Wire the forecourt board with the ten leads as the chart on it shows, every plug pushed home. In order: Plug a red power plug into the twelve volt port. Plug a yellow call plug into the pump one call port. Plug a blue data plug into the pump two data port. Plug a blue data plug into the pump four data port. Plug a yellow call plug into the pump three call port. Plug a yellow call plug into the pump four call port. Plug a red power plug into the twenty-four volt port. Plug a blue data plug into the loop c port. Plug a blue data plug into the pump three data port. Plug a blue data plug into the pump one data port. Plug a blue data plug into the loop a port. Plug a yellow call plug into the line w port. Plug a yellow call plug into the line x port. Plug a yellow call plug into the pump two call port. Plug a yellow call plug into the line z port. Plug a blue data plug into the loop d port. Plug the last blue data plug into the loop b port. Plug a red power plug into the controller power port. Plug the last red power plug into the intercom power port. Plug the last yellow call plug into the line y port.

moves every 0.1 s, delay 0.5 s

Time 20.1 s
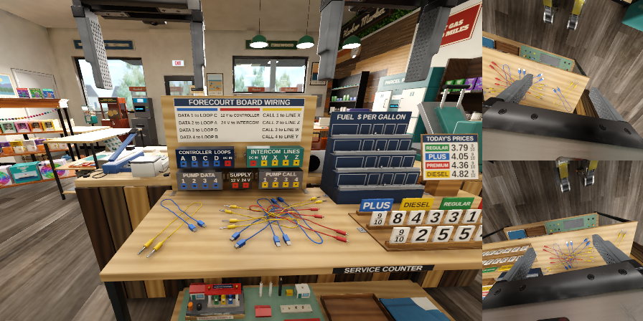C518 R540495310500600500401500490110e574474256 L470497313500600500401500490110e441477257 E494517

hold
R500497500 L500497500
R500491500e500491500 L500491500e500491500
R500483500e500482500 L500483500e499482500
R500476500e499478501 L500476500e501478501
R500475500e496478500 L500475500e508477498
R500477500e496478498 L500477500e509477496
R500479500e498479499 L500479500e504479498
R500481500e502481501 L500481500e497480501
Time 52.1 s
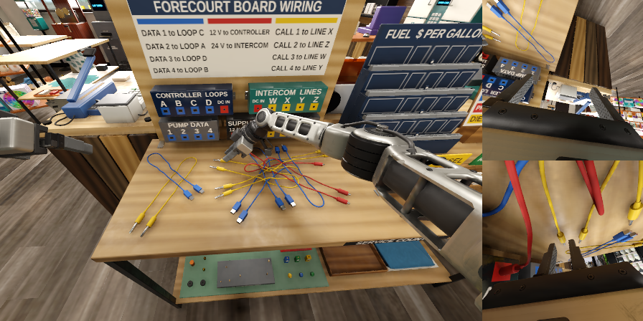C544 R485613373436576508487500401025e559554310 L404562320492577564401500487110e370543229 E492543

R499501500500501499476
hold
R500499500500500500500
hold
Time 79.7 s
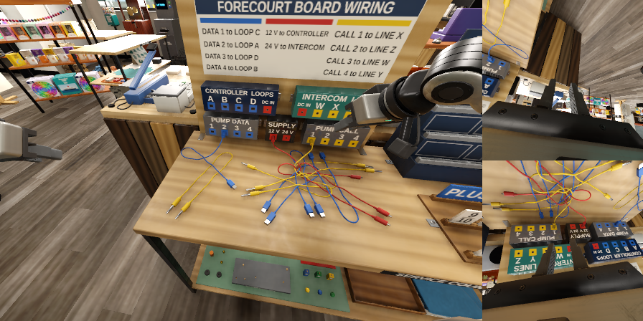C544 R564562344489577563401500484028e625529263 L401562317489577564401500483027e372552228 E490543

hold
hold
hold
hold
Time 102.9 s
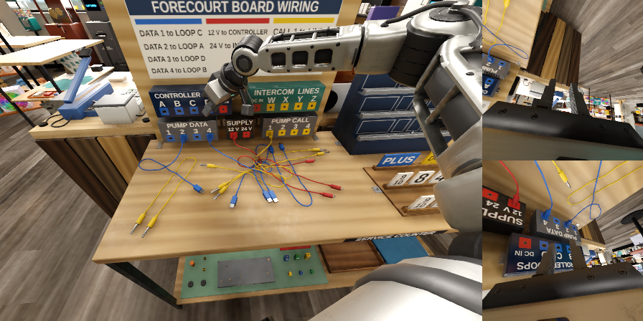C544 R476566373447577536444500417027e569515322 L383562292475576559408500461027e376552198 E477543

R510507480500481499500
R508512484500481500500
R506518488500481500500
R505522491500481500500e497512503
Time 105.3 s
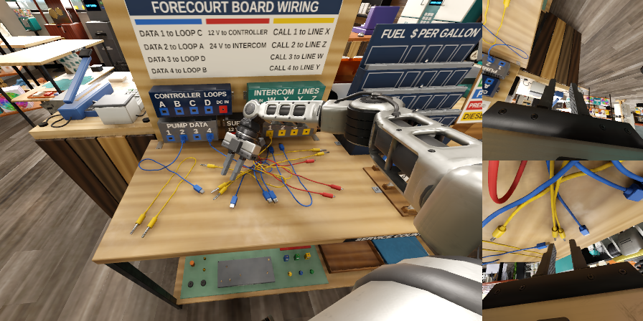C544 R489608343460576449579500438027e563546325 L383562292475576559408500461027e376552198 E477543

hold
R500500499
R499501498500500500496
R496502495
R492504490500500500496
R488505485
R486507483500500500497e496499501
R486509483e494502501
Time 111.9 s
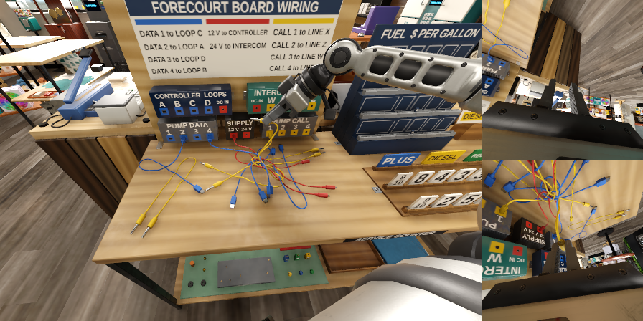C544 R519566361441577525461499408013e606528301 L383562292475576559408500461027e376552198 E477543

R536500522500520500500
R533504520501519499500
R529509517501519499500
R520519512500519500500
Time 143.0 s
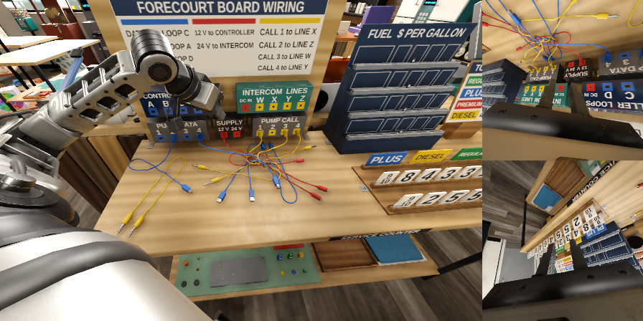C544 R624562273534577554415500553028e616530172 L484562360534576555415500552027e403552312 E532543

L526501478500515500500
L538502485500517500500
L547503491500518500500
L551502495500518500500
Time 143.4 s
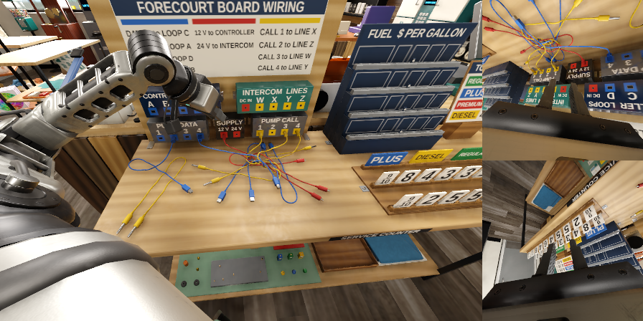C544 R624562273534577554415500553028e616530172 L485562356536576553417500557027e402551311 E532543

L552502496500518500500
L552502496500518500500
L552503497500518500500
L552503497500518500500
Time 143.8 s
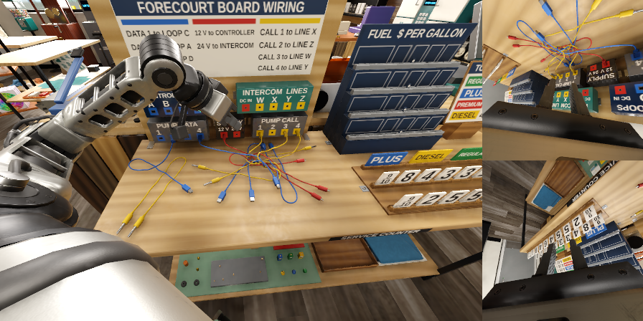C544 R624562273534577554415500553028e617530173 L495563349546576545430500571027e407555314 E532543

L552502496500518500500
L552502496500518499500
L550503497500518499500
L546507497500518499500
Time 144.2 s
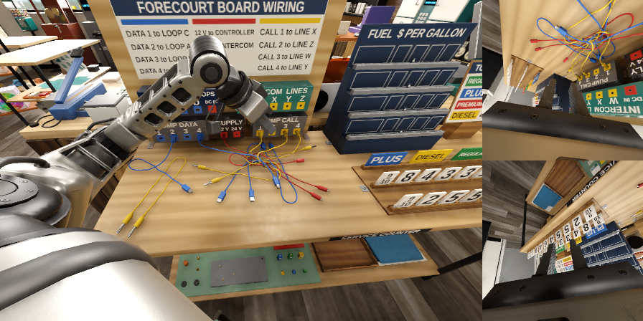C544 R624562273534577554415500553028e616530173 L520564347557577529455500589027e428563324 E532543

L540513498500517500500
L528524499500517500500
L516534499500517499500
L507543500500516499500
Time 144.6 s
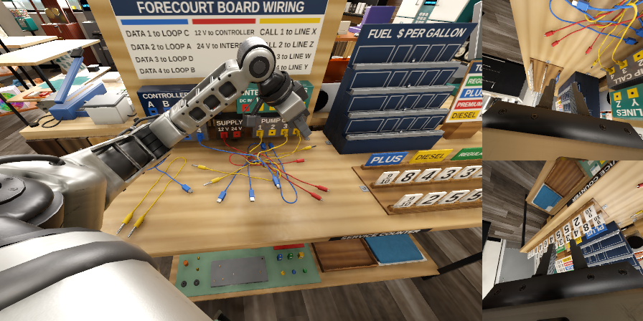C544 R624562273534577554415500553028e616530173 L543565345563577512482500598027e448564328 E532543

L502547500500516500500
L500549499500517500500
L500547499500516500500
L501542499500514500500
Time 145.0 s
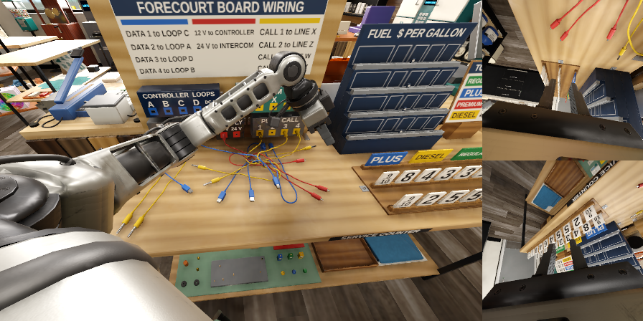C544 R624562273534577554415500553028e616530173 L559573344564577495508500600027e462563328 E532543

L503535498501511499500
L504525498501507500500
L504516498500504500500
L503507498
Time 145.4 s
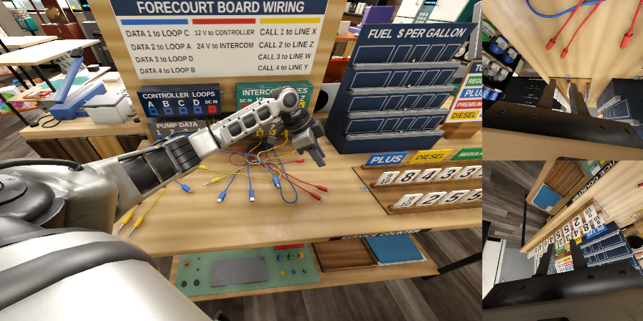C544 R624562273534577554415500553028e616530173 L560594344560577479533500594027e464569324 E532543

L502502499
L501500500
hold
hold
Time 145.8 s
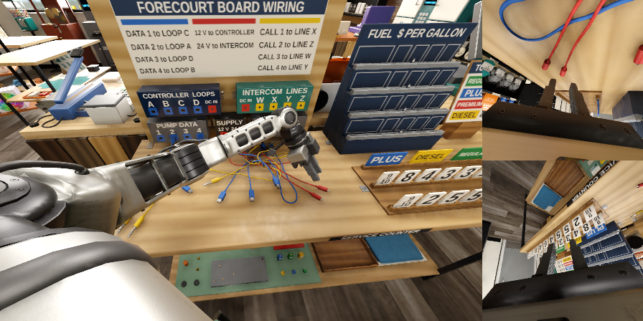C544 R624562273534577554415500553028e616530172 L561607343557577470546500589027e468573322 E532543

hold
hold
hold
L501501499
L504504498
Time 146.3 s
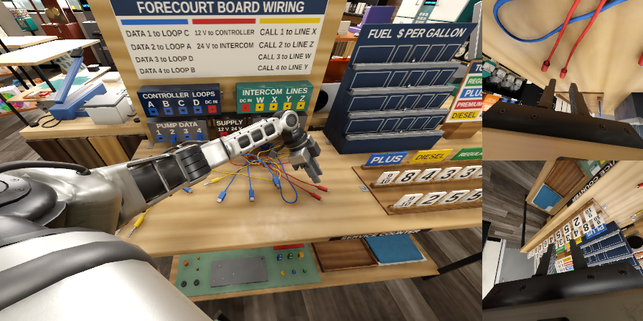C544 R624562273534577554415500553028e616530172 L562608342557576470547500588027e470573321 E532543

L507507496
L510510495
L511513495
L508514496
L505513497
L503510499
L502507499
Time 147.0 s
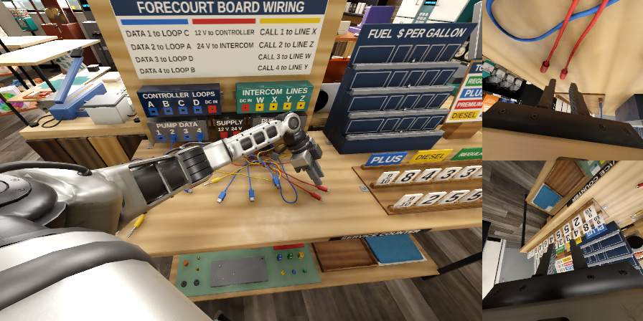C544 R624562273534577554415500553028e616530172 L564610341557576470547500588027e471573320 E532543

L500504500
L499502500
hold
L500500500
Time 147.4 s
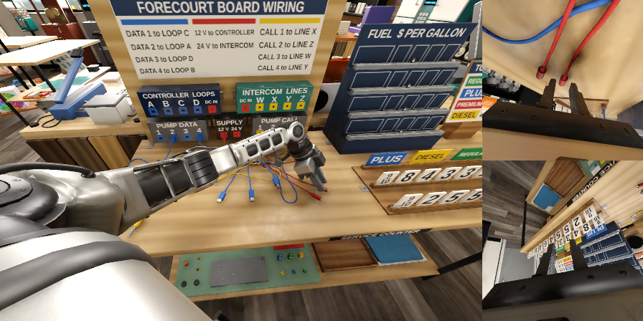C544 R624562273534577554415500553028e616530173 L567616340557576470547500588027e474575318 E532543

L500500500501500501473
hold
L500500500500500500500
hold
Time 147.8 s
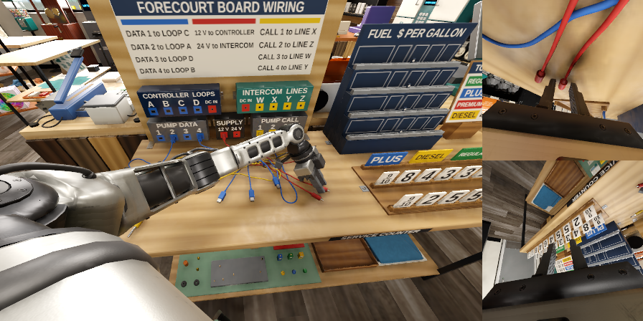C544 R624562273534577554415500553028e616530173 L567618339557576470547500588027e475575318 E532543

hold
hold
L500499500
L499496501
L498490502500499500500
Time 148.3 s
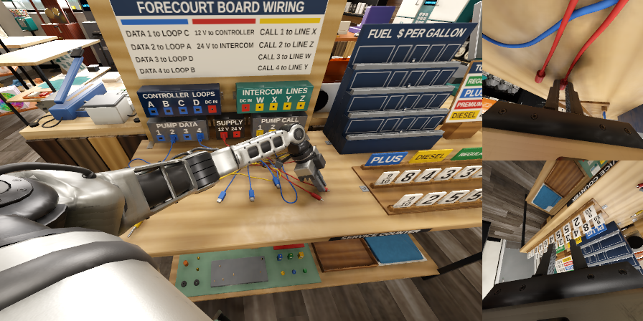C544 R624562273534577554415500553028e616530173 L567618339556577470547500588013e475575318 E532543

L496483502500498500500
L496473502500495500500
L496465502500491500500
L498459502500487500500
L499456502500484500500
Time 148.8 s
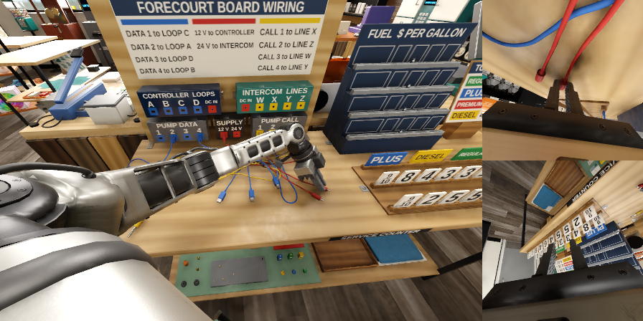C544 R624562273534577554415500553028e616530172 L567617340557577470547500588013e475575318 E532543

L500454501500482500500
L500455500499482500500
L500455500499482500500e499484509
L499456501500482500500
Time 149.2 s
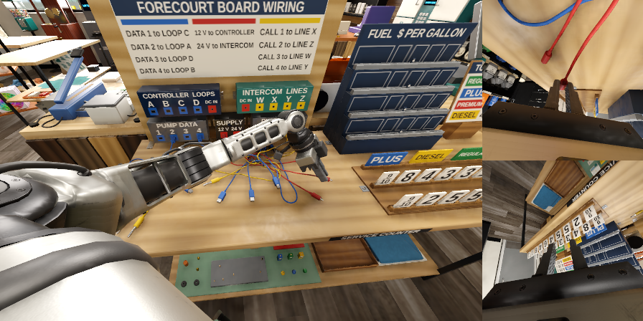C544 R624562273534577554415500553028e616530172 L565604341559577477537500593013e470574320 E532543

L495460503500481500500
L490467507499481500500
L481477513499482500500
L473487518500482500500
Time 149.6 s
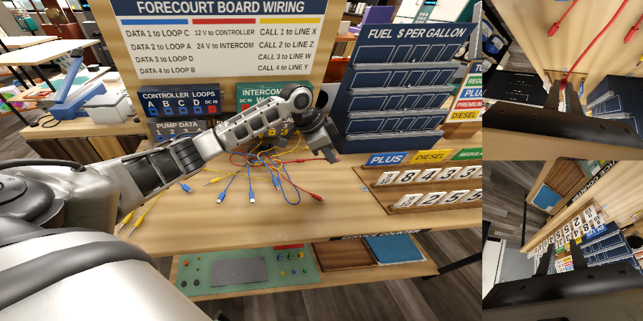C544 R624562273534577554415500553028e616530172 L565584341563577493511500599013e467570324 E532543

L466495522500481500500
L463499524500481501500
L462500525500482501500
L462500525500482500500
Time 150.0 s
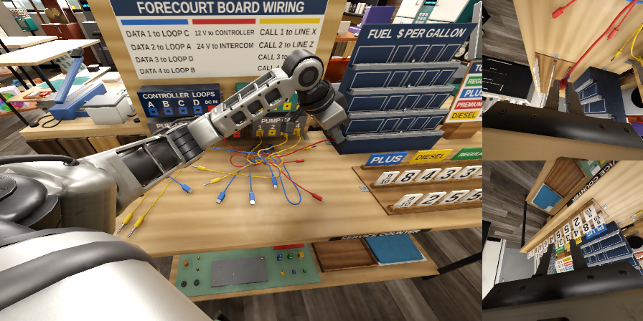C544 R624562273534577554415500553028e616530172 L562568343563577511483500599013e467563327 E532543

L461501525500482500500
L461501525500482501500
L461500525499481501500
L462500525499481500500
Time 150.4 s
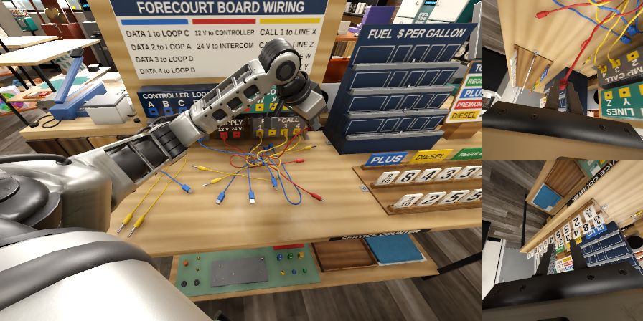C544 R624562273534577554415500553028e616530172 L549566352558577526459500591013e457563328 E532543

L462500525500482500500
L461500525500482500500
L461500525500481500500
L462501524500481501500
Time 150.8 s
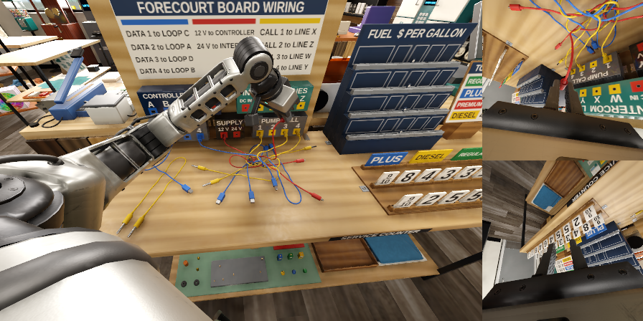C544 R624562273534577554415500553028e616530172 L530566364547577542434500575013e446563328 E532543

L465505522500482501500
L470511519500482500500
L479521514500481500500
L488531508500481501500
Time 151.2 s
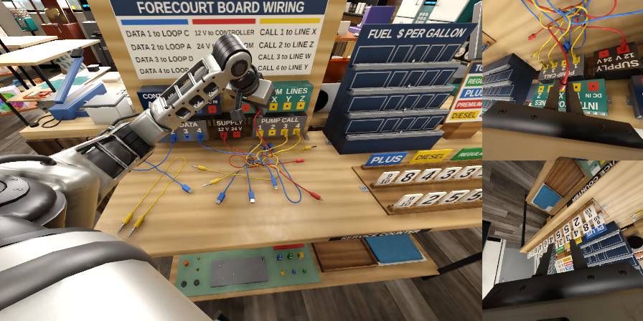C544 R624562273534577554415500553028e616530172 L513566375534577553415501553013e438562327 E532543

L495538503500482501500e505513496
L498541502500483500500
L499537503500486500500
L500530505500489500500
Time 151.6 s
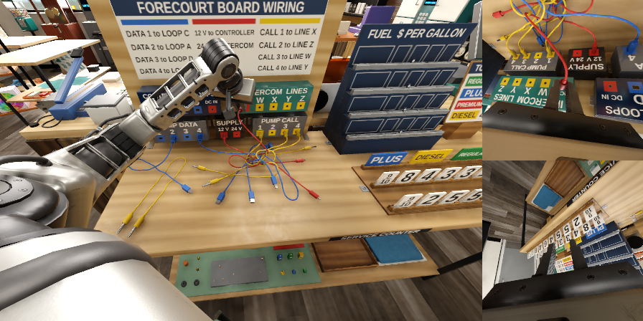C544 R624562273534577554415500553028e616530172 L499569384518578561404500528013e432562325 E532543

L500520506500493500500
L499511506500496500500
L499504504
L500501502
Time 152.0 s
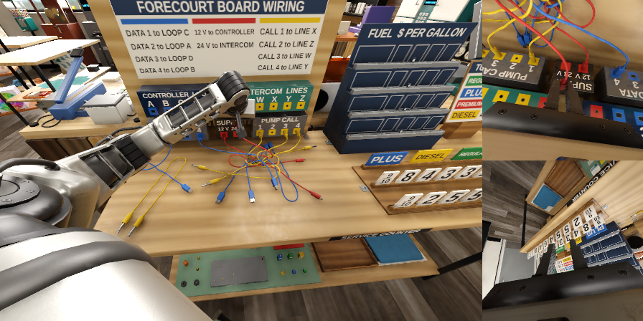C544 R624561273534577554415500553028e616530173 L497586386501578563400500501013e435567324 E532543

hold
L500499501
hold
hold
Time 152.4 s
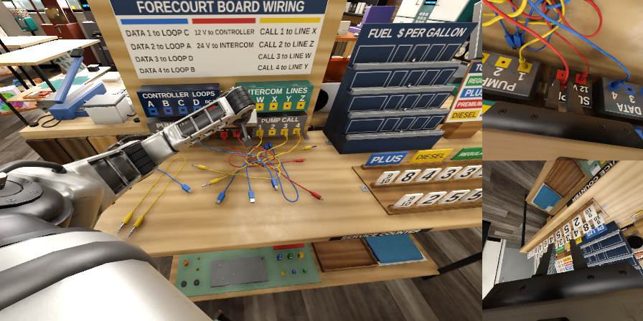C544 R624561273534577554415500553028e616530173 L496593389494578563400500491013e438571322 E532543

hold
L500501500
L500503500
L500507500
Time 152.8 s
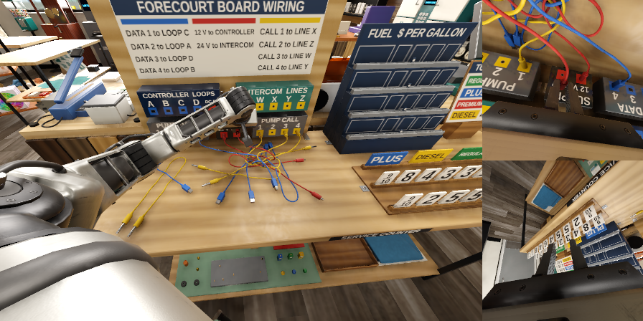C544 R624561273534577554415500553028e616530173 L496593389494578563400500491013e438571323 E532543

L500512501500499500500
L500518503
L500521504500499500500
L499517505
L499512506500499500500
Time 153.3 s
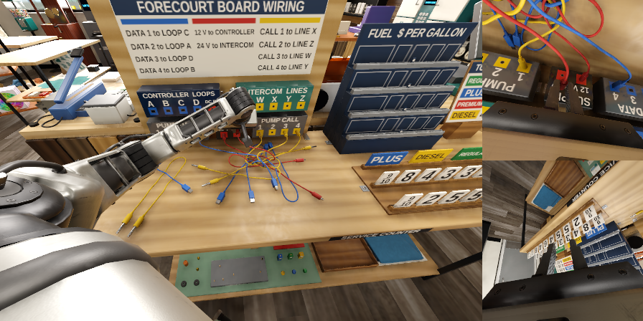C544 R624561273534577554415500553028e616530173 L496594389495578563400500491013e438571322 E532543

L499507508
L499503509
L500500509
L499500510
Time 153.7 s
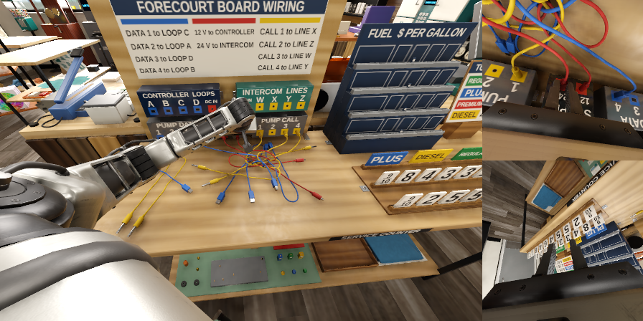C544 R624561273534577554415500553028e616530173 L496601391494578562400500490013e439573321 E532543

L499500512501500500500
L498500513502500500500
L498501515503500500500
L498501515
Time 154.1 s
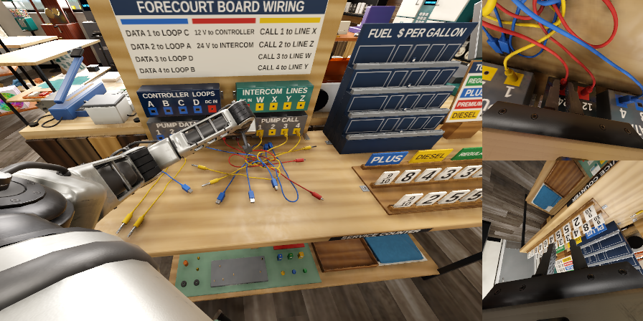C544 R624561273534577554415500553028e616530173 L496604394493578562401500489013e440574321 E532543

L498500513
hold
L498500513504500500500
hold
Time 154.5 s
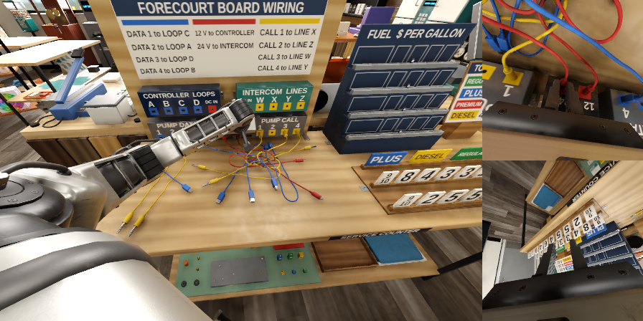C544 R624561273534577555415500553028e616530173 L496604397493579562401499489013e441573322 E532543

L499499510
L499499508503500499500
L499499505502500499500
L499499503
hold
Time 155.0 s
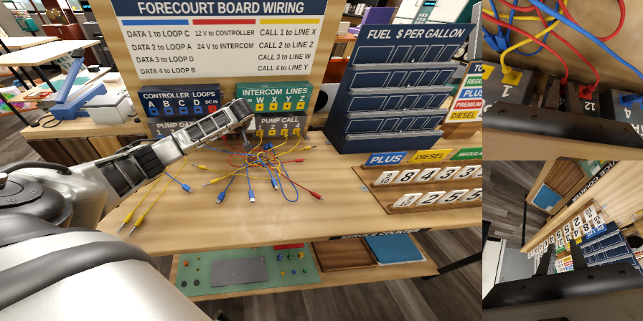C544 R624561273534577555415500553028e617530173 L496605397493579561401499489013e442573323 E532543

L500498503501500500500
hold
hold
L500498502501500500512
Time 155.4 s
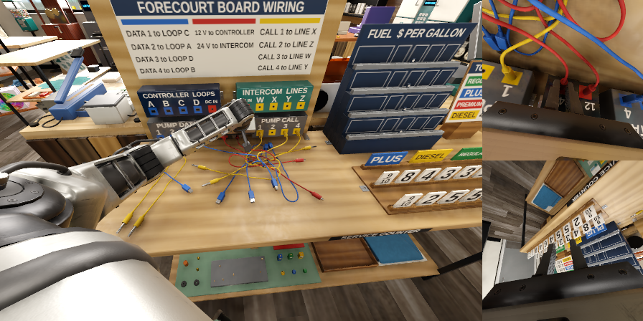C544 R624561273534577554415500553028e617530173 L496605397493579562401499490013e441573322 E532543

hold
hold
hold
hold
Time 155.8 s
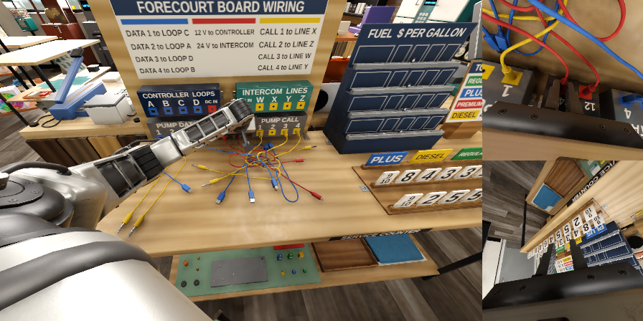C544 R624561273534577554415500553028e616530173 L496605396493579561401499489013e441573322 E532543

L500500499
L500496496
L500490491
L501482488499499499500
L502473487496499499500e499489506
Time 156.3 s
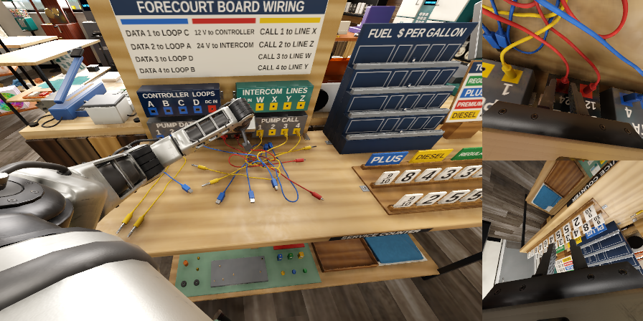C544 R624561273534577554415500553028e616530173 L496604397493578562401500489025e441573322 E532543

L501463490493500499496
L500456494491500499500
L501453496489499499497
L502453497488499499500
